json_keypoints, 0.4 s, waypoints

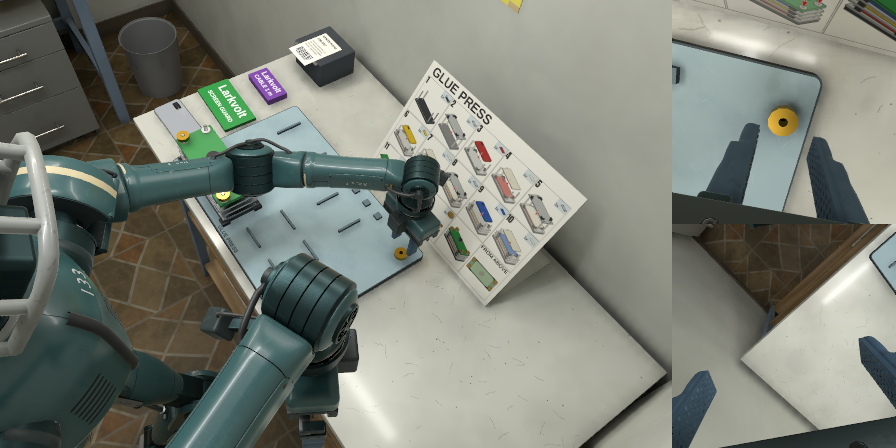R 404 -102 436, 0 0 -100, 0 100 0, 110. L 617 292 74, 0 0 -100, 50 -87 0, 38. Base. Camera 394 -297 1054, 7 54 -84, 100 -8 4
{"right": {"points": [404.1, -102.5, 556.5, 404.1, -167.5, 436.5, 404.2, -37.5, 436.5]}, "left": {"points": [616.4, 293.0, 194.4, 631.0, 267.3, 74.5, 602.0, 317.6, 74.3]}, "base": [0.0, 0.0, 0.000]}

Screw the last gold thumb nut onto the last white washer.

{"left": {"points": [615.6, 293.7, 157.1, 630.3, 267.9, 37.2, 601.4, 318.2, 36.9]}, "base": [-0.1, 0.0, 0.000]}
